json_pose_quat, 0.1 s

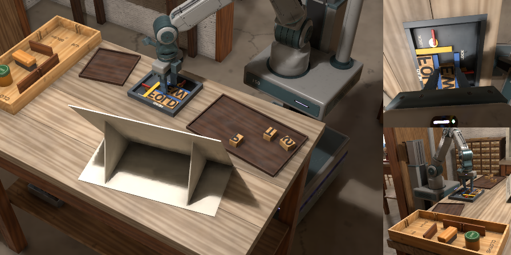R 516 -195 44, 0 0 -100, -100 -9 0, 41. Camera 1511 743 1224, -54 -45 -71, -63 77 -2
{"arm": {"position": [0.516, -0.195, 0.044], "rotation": [0.000, -0.738, 0.675, 0.001], "gripper": 0.041}}

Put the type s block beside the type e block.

{"arm": {"position": [0.513, -0.165, 0.065], "rotation": [0.000, -0.764, 0.645, 0.001]}}
